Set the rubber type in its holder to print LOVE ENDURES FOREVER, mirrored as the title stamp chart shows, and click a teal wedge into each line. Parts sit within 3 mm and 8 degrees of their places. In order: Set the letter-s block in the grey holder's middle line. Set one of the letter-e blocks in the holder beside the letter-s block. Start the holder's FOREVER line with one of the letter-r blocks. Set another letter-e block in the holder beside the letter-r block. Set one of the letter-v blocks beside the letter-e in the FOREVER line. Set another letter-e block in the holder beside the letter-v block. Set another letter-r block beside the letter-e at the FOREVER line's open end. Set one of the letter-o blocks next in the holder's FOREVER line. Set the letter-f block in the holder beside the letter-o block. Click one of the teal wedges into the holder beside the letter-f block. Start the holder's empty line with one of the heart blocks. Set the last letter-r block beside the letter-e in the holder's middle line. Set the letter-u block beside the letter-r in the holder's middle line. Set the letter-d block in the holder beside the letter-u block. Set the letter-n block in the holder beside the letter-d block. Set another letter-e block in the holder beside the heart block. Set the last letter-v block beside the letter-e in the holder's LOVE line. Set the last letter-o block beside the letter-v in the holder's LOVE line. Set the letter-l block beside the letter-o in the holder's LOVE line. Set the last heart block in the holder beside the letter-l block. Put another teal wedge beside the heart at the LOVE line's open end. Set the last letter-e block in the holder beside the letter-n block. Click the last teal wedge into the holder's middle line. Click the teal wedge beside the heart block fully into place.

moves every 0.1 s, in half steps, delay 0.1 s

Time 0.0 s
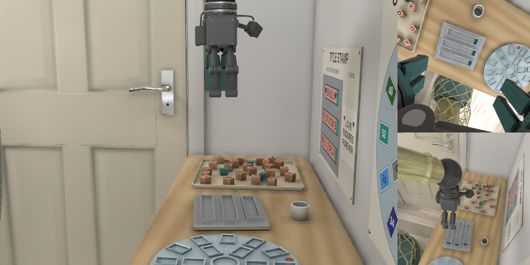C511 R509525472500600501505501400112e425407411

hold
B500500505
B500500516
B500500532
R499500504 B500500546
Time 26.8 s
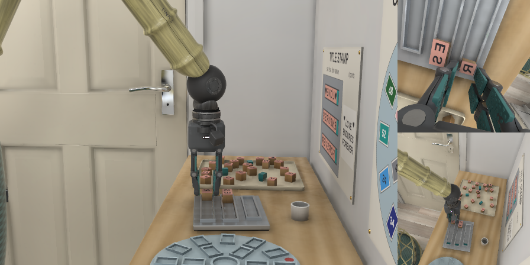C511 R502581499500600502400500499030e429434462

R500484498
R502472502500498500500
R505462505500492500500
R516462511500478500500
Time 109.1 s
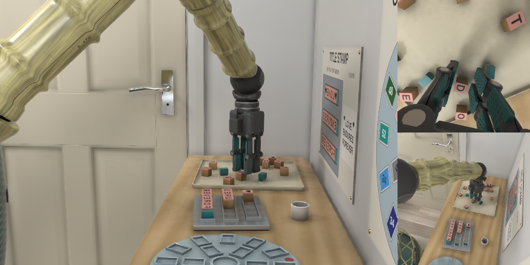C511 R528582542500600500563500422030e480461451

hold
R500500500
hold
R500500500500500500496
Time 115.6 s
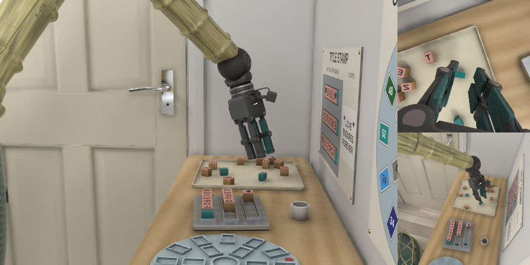C511 R539568543532594488442509419029e449453480

R544524611482460489500e555572546
R532522587485468491500e547564536
R523518559489480492500e528546527
R513510531495488495500e511526518
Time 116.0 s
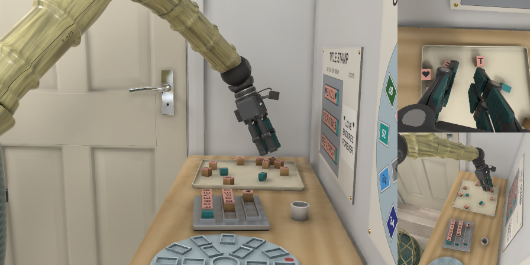C511 R547573565541590486466501406029e459467489

Re501508508
hold
R500500498
hold
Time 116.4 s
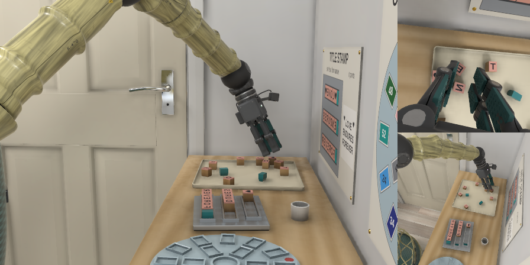C511 R548574567543589486469500405029e459468490

hold
hold
R500500498
hold
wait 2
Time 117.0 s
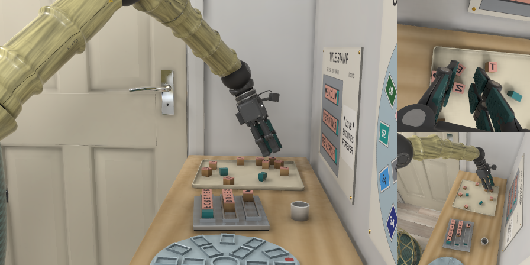C511 R548574567543589486469500405029e459468490

R502510500e511506498
R502520500e519512497
R502528500e521514497
R500526500e519512497
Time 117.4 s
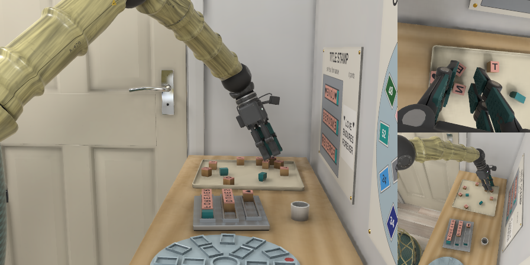C511 R549577567543589486469500405029e462469489

R500518500e512508498
R500510500500502500490e506506501
hold
R500500500
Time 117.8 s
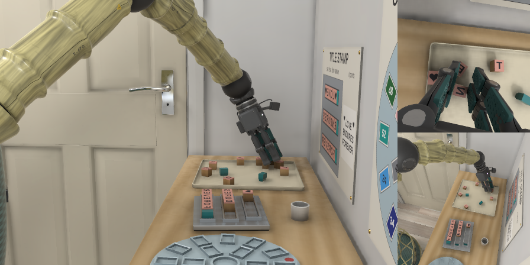C511 R549580567543589485468500405022e464471489

R500500500500498500496
R500498500
R500486500
R500472500
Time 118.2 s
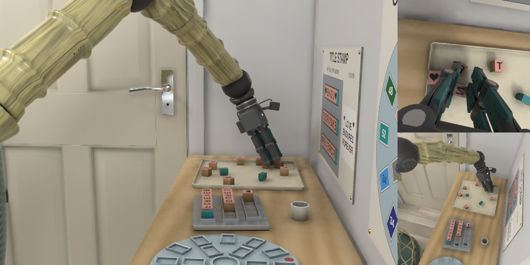C511 R549579567543589486469500405021e464470489

R499454496500502500500
R495448491500504500500
R490452474502510502500
R482464450504518503500e488460463
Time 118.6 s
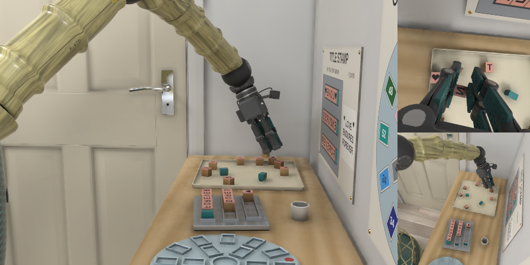C511 R548569565542590485465500406021e461465485

R473480420505528505500
R465492397505536507500
R457498381503542507500
R452500372503546507500e472450447
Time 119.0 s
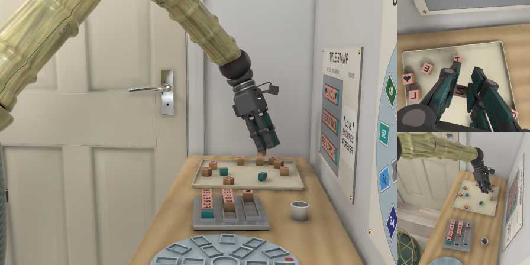C511 R541567544535591479444502417021e455454475

R453500370501548506500e475454445
R455500369501548506500
R455500371499548506500
R453500370497548504500e468462460
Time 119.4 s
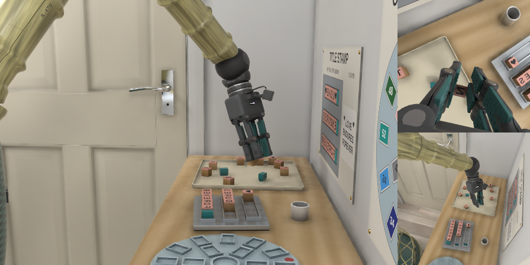C511 R531567517523593471419501441021e449444464

R453500368495548503500e466466464
R453500368494548501500e465470468
R453502370492548501500e466474474
R454504375490546498500e467478480
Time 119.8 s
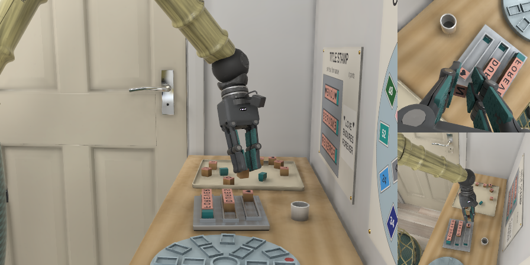C511 R521567489510592462404500473021e441437457

R460508390490540498500
R467512407492534499500
R478510436494524499500
R486508461494514499500
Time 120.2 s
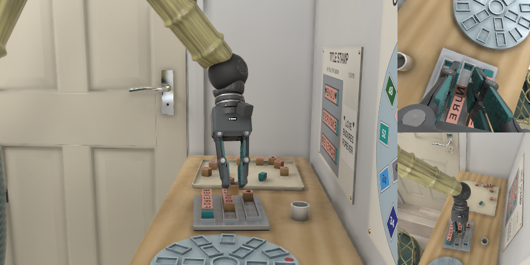C511 R515569469502590457400500497021e436434455

R493504483496506499500
hold
hold
hold
hold
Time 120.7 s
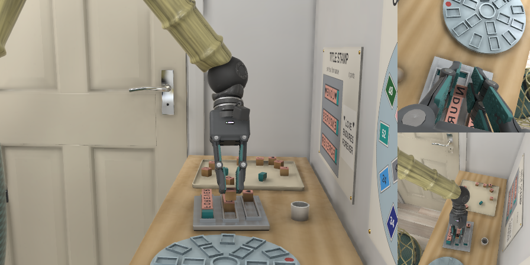C511 R514570467501589455400501500021e436434456

hold
R498510500502500500500
R498522502
R497528504502500502500e520508501
R499526506e520508503
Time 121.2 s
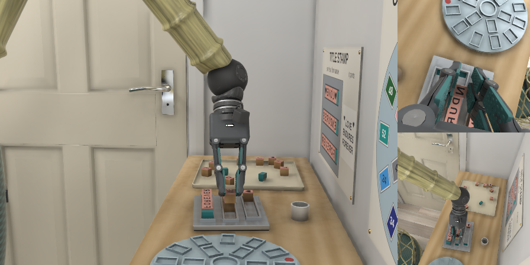C511 R513573467500590456400500500021e438436456

R499520506e513508508
R499516506e509508510
R499514506e507506507
R499512504e505504505
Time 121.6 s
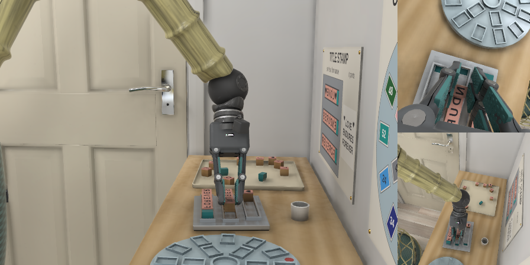C511 R513577468500590456400500500021e441437458

R500506502
hold
hold
R500500502500500500514
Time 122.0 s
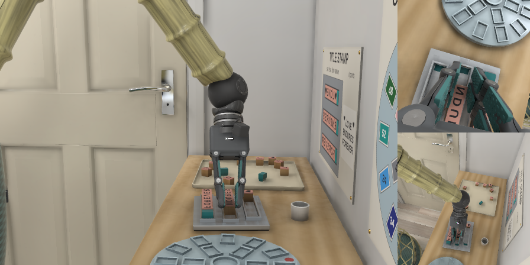C511 R513578468500590456400500500021e441438459

R500500502500500498509
hold
hold
R500494498
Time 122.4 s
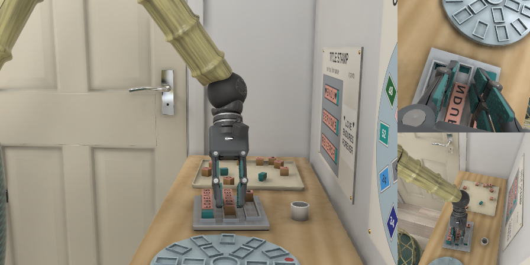C511 R513578468500590456400500500030e440438459

R500484498
R500472502500498502500
R503462509501496504500
R511460522503486507500e501488468
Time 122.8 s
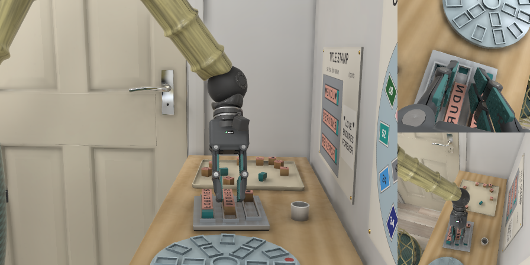C511 R514573469500590456400499498030e438436456

R518466539506474511500
R526478563509458520500
R536492587512442526500e570520457
R545500607513428529500e590534456
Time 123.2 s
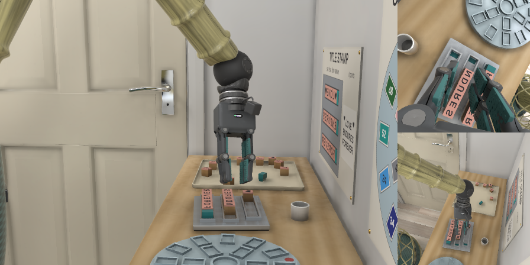C511 R519567482500592462406487468030e447436448

R547504617515418531500e601546464
R550504626517412531500e606556473
R553506629518410527500e604566483
R554510627518410523500
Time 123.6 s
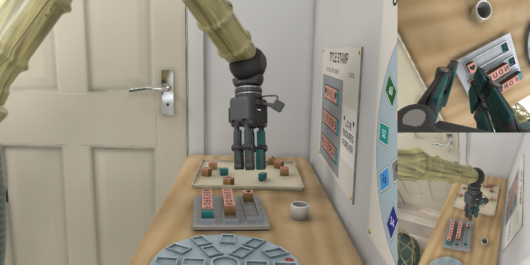C511 R529568508500596473448477418030e468448443

R551510628519408521500
R551508628519408519500e584586516
R551508630520406515500e579590523
R552510626518406513500e569592534
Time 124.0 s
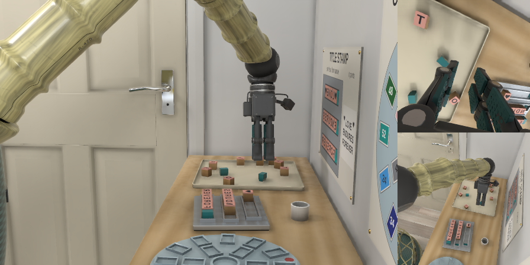C511 R540569536500599486515486402030e486466447

R549516622517412509500e557592546
R543522609517422505500e545586546
R536528589516434503500e533576542
R526526565512452500500e523558532
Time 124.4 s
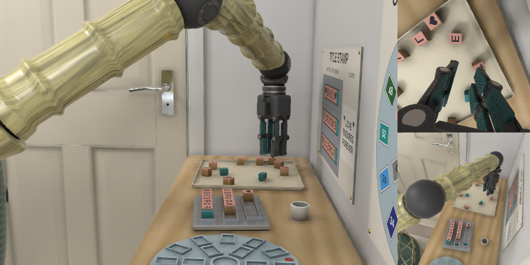C511 R550573558499600496567498426030e496485457

R515522543506468499500
R506514525504482499500
hold
hold
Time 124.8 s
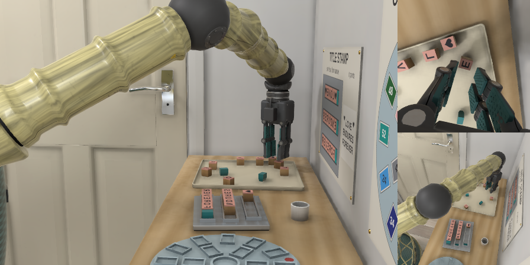C511 R552576564499600500578500437030e498490460

hold
hold
R499510504
R499520506500498500500
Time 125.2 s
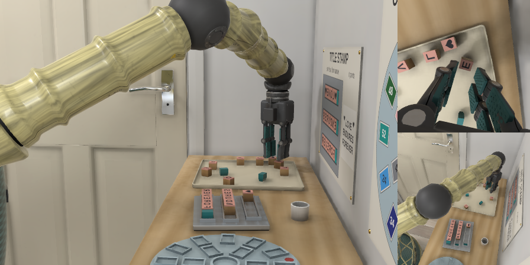C511 R552577564500600500578500437030e498490460

R499526504
R500524500
R500518500
R500512500500500500489
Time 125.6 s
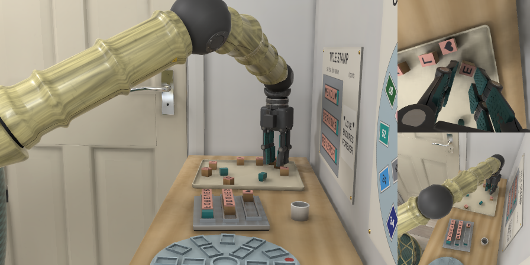C511 R552582565500600500578500438030e499493461

hold
hold
R498498500500500500496
R498496500
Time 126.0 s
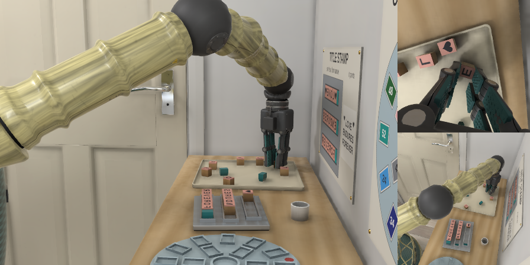C511 R552582565499600500578500438021e499493462

R500486500
R500472500
R498456498
R497446493e494478485
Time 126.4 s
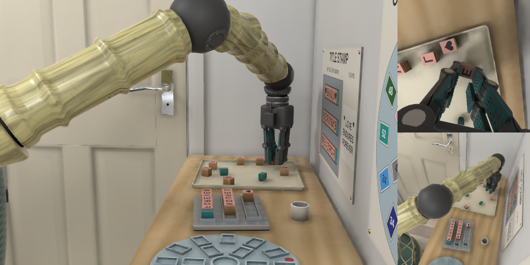C511 R552577565499600500578500438021e498490461

R492450476500496500500
R485466457500490500500
R477482431500482500500
R471492408500478500500
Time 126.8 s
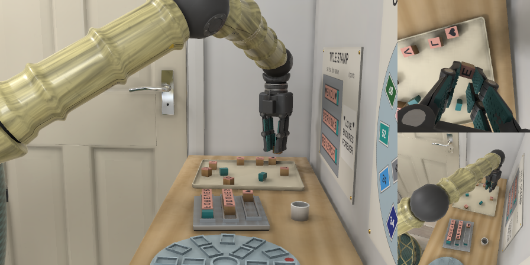C511 R549569555500600500583500444021e498483450

R462496388500474502500e506462379
R458498375500470502500e504468367
R455498367500470502500e499472362
R455498367498470502500e495480363
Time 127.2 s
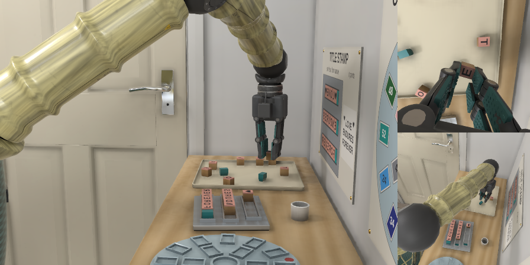C511 R541569530501600501592500462021e498475422

R455500367498468502500
R457502369497468504500
R457502371497470504500e482502367
R460504378498472502500e481512371
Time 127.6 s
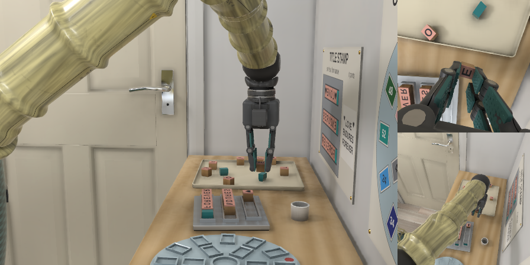C511 R531569502500600501599500484021e495473393

R465510395498476502500e482518390
R473512418498482502500
R481512444498486502500
R490506464
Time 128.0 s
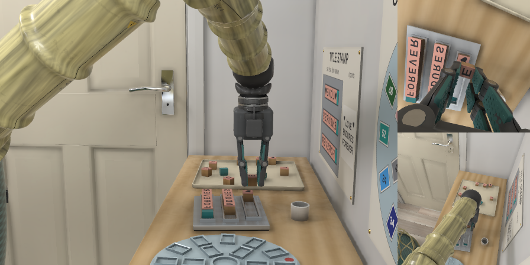C511 R525571483500600501600500499021e491476373

R494504485498496500500
hold
R500500502500500500500
hold
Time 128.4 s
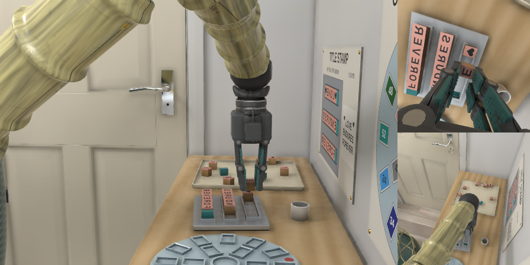C511 R525572481500600500600500500021e491476372

R500502502
R499510504
R499520506498498500500
R499526506
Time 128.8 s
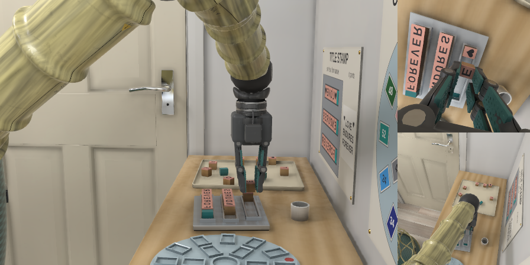C511 R525574482500600500600500501021e492477373

R499524506
R499520506e511510508
R499518506
R499514506
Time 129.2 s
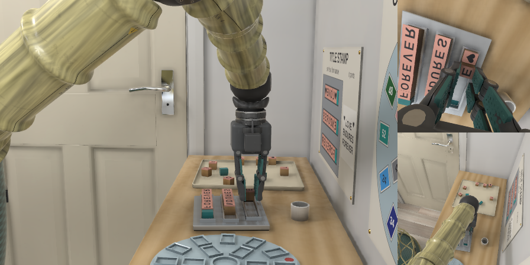C511 R525579483500600500600500501021e494478375

R499510504
hold
hold
hold
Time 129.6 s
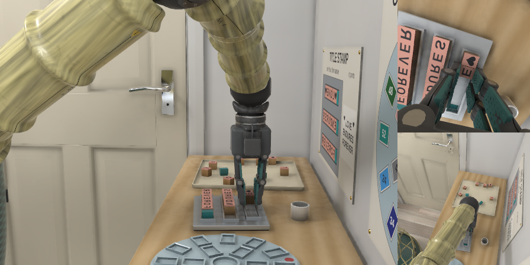C511 R525580483500600500600500501021e494479376

R500500502500500500514
R500500502500500500509
hold
hold
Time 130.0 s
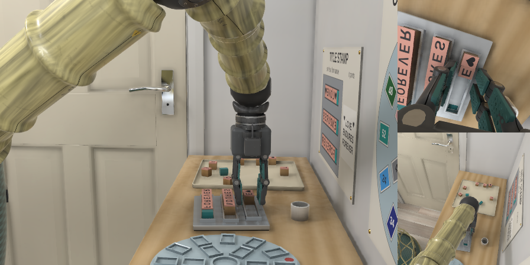C511 R525580483500600500600500501030e494479376

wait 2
R500494500
R500484500
R499470504
R499460508
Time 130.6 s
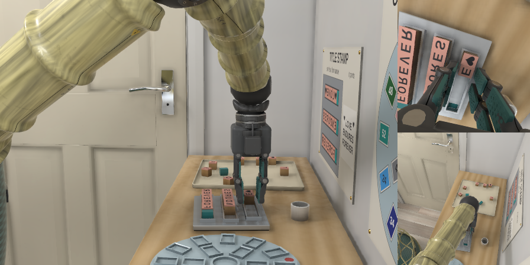C511 R525578483500600500600500501030e493477375

R500460524
R503466545500502500500e504488537
R502480573e513490565
R504492598500502500500e519490594
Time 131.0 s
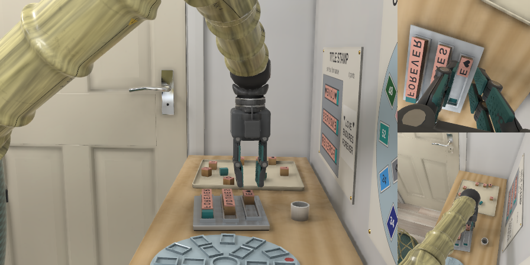C511 R525570490500600500600500500030e493474383

R503500616500502500500e520492613
R504500631500502500500e520496625
R503500636500504500500e517502631
R502500642e510508634
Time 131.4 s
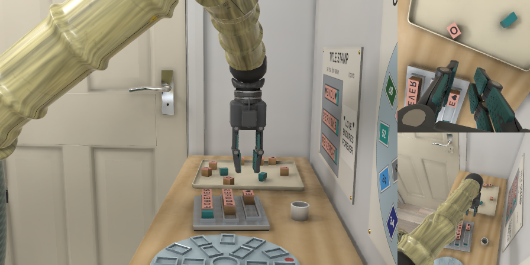C511 R526570516499600499600501499030e497473410

R502502642502502498500e506516631
R505500641502502498500e501520628
R505502639502504498500e497526627
R504510633e494534623
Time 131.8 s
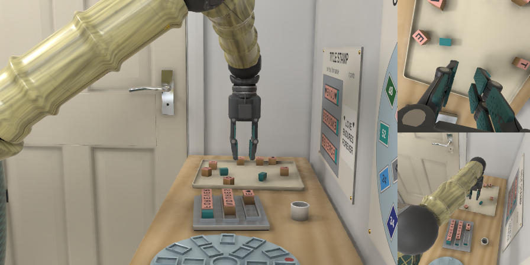C511 R526570546499600499600501497030e498478439

R503518618502502498500e492538610
R504522598e493536592
R505522570502502498500e495530566
R503518545e497522542
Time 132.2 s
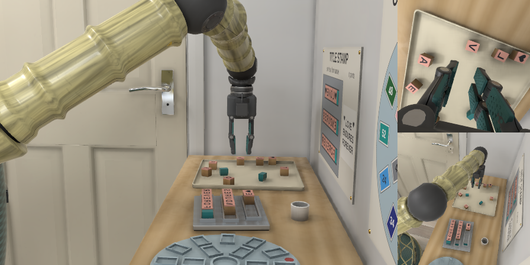C511 R527574570499600499600501495030e496486459

R502512523
R501504508
hold
hold
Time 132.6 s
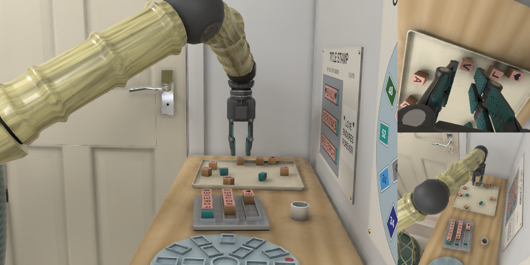C511 R527576574499600500600501495030e496487462

hold
R502510498500504500500
R503520496500506500500
R500526498
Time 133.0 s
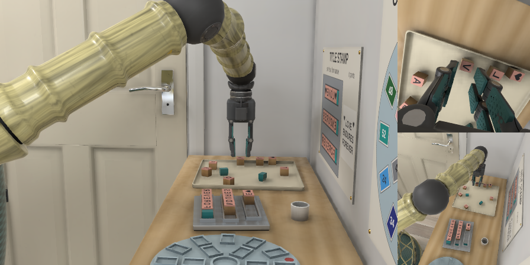C511 R527578574499600500600501492030e496488462

R500524498
R500518498
R500510502500500498489
R498504502
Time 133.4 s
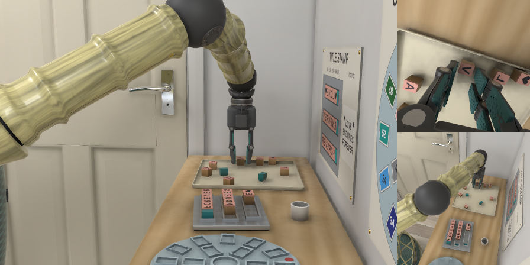C511 R528582574500600500600500492029e497489463

R498500502500500500500
R500500500500500500497
R500498500
R498486500500500500497
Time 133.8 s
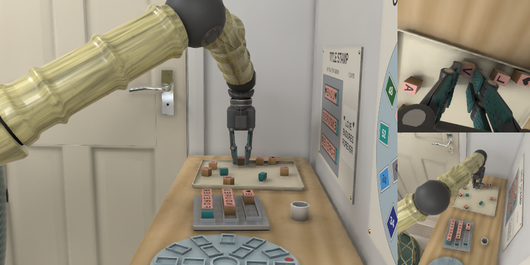C511 R527582574500600500600500492021e496489463

R498472500500500500497
R500454498500500500497e495486491
R500446490500500500497e497482483
R499450467500500500497
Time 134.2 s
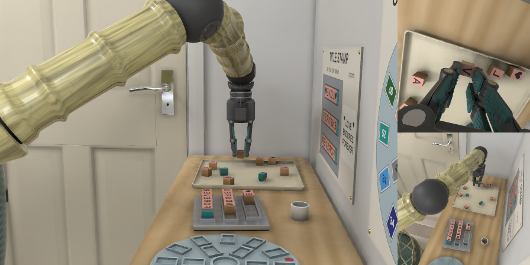C511 R527574573500600500600500492021e495486461

R498462441
R497480408500498502500
R497492382500496502500e515468387
R496498366500496502500e513472372
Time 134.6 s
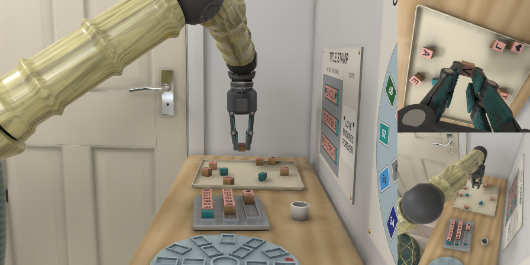C511 R527569555500600501600500493021e497478442

R495500361500496502497e508476369
R493500361498496502500e502480368
R495500361498496502497e497486370
R496500357498496502497e492492367
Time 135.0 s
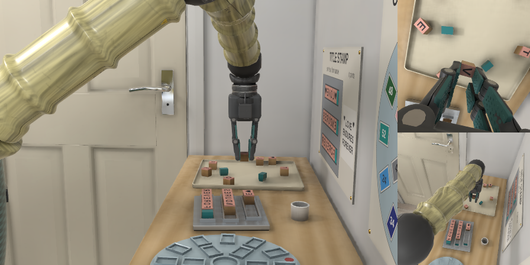C511 R526569525500600501600500496021e497473414

R496500357498496502497e486500366
R495502359498498502497e482506365
R497506364498498502497e479512369
R497510376498496502500e479518381
